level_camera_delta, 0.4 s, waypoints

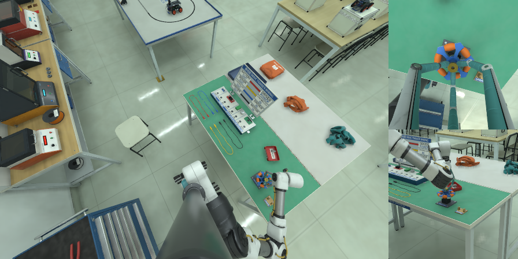R 551 1075 3, 0 100 0, 33 0 -94, 21, tips 0 -17 199, 14 8 199, -15 8 199. Base. Camera 1184, 0 93 37, 100 0 0

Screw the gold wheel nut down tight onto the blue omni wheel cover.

R499499502500445500501t500499500i501500500m499500500
